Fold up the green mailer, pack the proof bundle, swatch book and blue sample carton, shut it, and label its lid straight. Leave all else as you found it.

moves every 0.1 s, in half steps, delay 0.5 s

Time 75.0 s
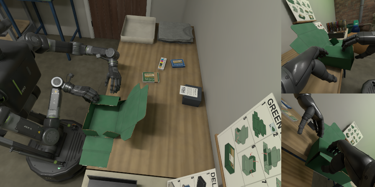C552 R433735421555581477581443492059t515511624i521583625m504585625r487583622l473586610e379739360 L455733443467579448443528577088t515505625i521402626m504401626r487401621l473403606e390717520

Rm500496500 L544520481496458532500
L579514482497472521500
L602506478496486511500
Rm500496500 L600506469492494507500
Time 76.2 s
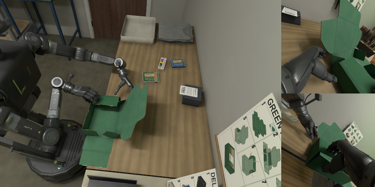C552 R433735421555581477581443492058t515511624i521583625m504583625r487583622l473586610e379739360 L478741432465550420407493536088t515505625i521402626m504401626r487401621l473403606e399720506

hold
L497498500
hold
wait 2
R504500499501498502500 L487496498
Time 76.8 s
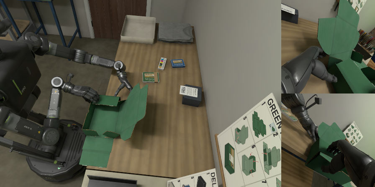C552 R433735421555581477581443492058t515511624i521583625m504583625r487583622l473586610e379739360 L477741429465545418407494536088t515505625i521402626m504401626r487401621l473403606e398722504

R510498499503496503500m500496500e490506501 L476496497500502500500
R513498500504496505500e484510503 L468498496500504500500
R511498498504496505500m500498500e483510504 L468498496500506500500
R513496497504496505500m500499500e493504501 L468498496
R514496498504496505500m500501500 L469498495500504500500
R516496497504496505500 L469498495500504500500i501501500
R514496498504494505500 L469500495500506500500
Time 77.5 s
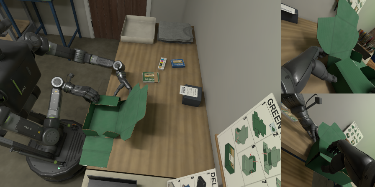C552 R434735421554581478582443492057t515511624i521583625m504581625r487583622l473586610e378740361 L474741429465545418407493536088t515505625i521402626m504401626r487401621l473403606e396722506

R514496498504494505500m500501500e513492491 L469498498i500502500
R514496498m500501501e519488491 L470498496
R510498496501506502500t501503500m500502501e521486500 L476500494501496502500i500503500
R505500496501514502500e519488513 L485500492501490502500
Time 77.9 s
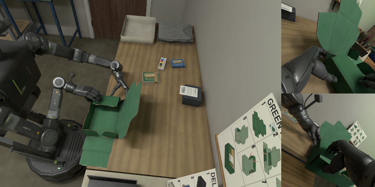C552 R437734421552583481584446493058t515509624i521583625m504581625r487583622l473586610e377741361 L469741429463545419408493538089t515505625i521401625m504401626r487401621l473403606e393723509

R500500497501518502500t501505500e517488522 L489500491500486500500m500502500
R500502497504520502500e517488520 L491500492500486500500i500505501e482498519
R502512493518518506500i500498500m500498499r500496500l500496500e514490504 L492498494500490500500
R502522490535516512500t502509500i500496500m500497499r500494500l500494500e499500490 Li499505501m501503500
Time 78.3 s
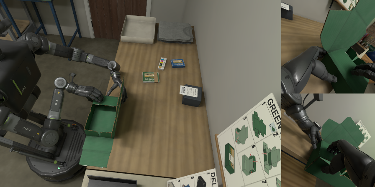C552 R439734421551585484585448495060t514508624i521583625m504582625r487583622l473586610e379739359 L464741428461545420409494540089t515505625i521400625m504401626r487401621l473403606e391724511

R504530486543514516500t503508500e481514484 Li499505501
R502536487543512516500e467522486 Lt502499500m500504500r500501500
R503540492533508511500 Li499506502
R502540496526504509500t503505500 Lt503499500m500504500
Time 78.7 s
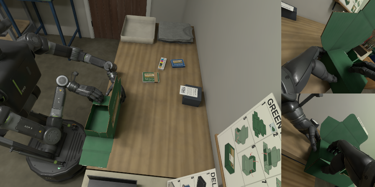C552 R439734421548585480585449486061t513508624i521583625m504585626r487583622l473586610e383737362 L463741427468545417406494533090t514505625i522400624m504400625r487401621l473403606e387724514

R501540502521494509500t502503500i500498500e482512470 Lm500505500r501502501
R500538506519484510500t502502500i500499500m500501500e489506459 Li499507501
R502536509516476510500t502501500 Lt504498501
R502534509513476512500t502500500i501500500 Lr500501500
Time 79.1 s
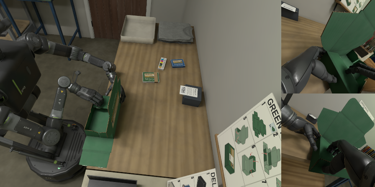C552 R439738420539592497587462468057t512510624i521582625m504582625r487578622l473580610e381738360 L462741427469545416405494531090t513505624i521400625m504400625r487400621l473402606e387724515

R500530506505486515500 L499500496500502500500r499500500
R500524503497498515500 L503500497498506501500t504496501i500505501r499499499
R498522504 L507498499498508501500
R498520504497502505500i501496500m500499500r500499500l500499500 L508498501501508502500t503495501i500504501
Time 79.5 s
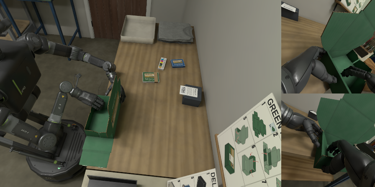C552 R439745421534593512590472466057t513510624i520582625m504582625r487578622l473580610e377741355 L462741427470545416405494531090t514506624i521401625m504401625r488401622l473402606e387724515

Lt502495501m501501500
L503498497i500502500m500499500
Li500501500m500497500
Li501500500
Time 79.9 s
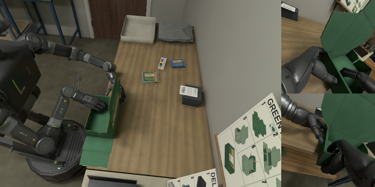C552 R439751422525595519594481473060t515509624i520584625m504583625r487578622l473580610e376741352 L463741427468545417406494532089t515507624i521403625m504403625r487402622l473402606e387724514

Lt500497500i500499500
Ri501497500 Li500499500
L503498500i500499500
L513496521507502496500t500499501i500498500
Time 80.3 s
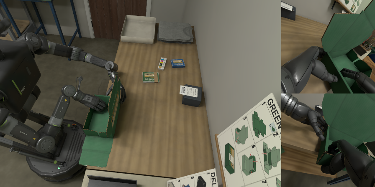C552 R439752422524596516594481471060t515509624i520584625m504582625r488578621l473579610e376741353 L464741428465545418407493536085t517504625i521405626m504404625r487401621l473402606e389723513

L521494545516502494500t499495500i500501499m500503500r500504500l500503501
L512488566528504489500i500503500m500505500r500506500
L491482569534506487500t499497499m500505500
L455478549530516482500t499498500i500503500m500502500l499499500
L433478526519524479500t500489500i500508500m500504500r500506500l499502501
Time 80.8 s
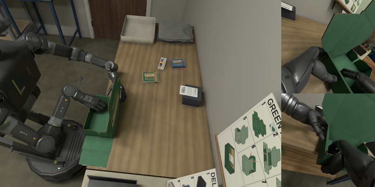C552 R439752422524596516594481472060t515509624i520585625m504582625r488578621l473579610e376741353 L464741428465545418407493536085t516503624i521403626m504402625r487401621l473402606e389723513

L440478507509536474500t500495500i500503500m500505500l499506501
L464474502507544468500t500492500i500507500m500510500r500510500l500509501
L486472499507550462500i500510500m500511500r500506500l500504500
R498512501 L493474495509552461500m500505500r500505500l500503500
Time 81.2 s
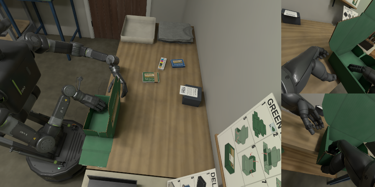C552 R439752422524596516594481472060t515509624i520584625m504582625r488578621l473579610e376741353 L465739440467561428408493537077t515498624i521406626m504406625r487407621l473409608e390718518

L495476494509552461500t500497500i500504500m500505500r500504500l500502500
L496476490509550461500t500495500i500502500m500502500r500506500l500506500
L500476487509548458500t501481497i500508499m500506499r500506500
L501478480510548457500t500498500i500505500m500504500r500503500
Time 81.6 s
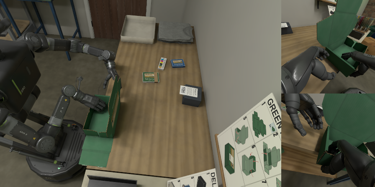C552 R439752422524596516594481472060t515509624i520585625m504582625r488578621l473579610e376741353 L455735443464573441419506558062t515490625i521413626m504414625r487415621l473416609e386714524

L503478473515546456500t500497500i500505500m500505500r500504500l500503500
L507480465516542454500t499502500i500501500m500500501
L509480458518540453500t501483497i500508499m500503500
L510484454519538452500t500500501i500501500l500501500
